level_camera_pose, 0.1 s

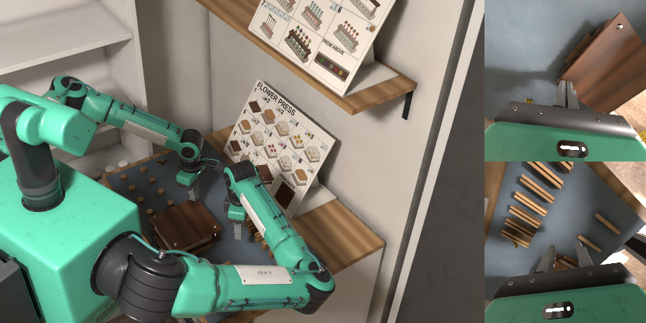R -1 1240 1177, 0 100 0, -21 0 -98, 41. L -149 1282 1362, 0 100 0, -46 0 -89, 2. Base. Camera 1366, 0 64 77, 100 0 0
R500810544500600500479500402041 L463820590500600500454500411002 B500500500

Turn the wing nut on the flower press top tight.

L463820591500600500448500415000
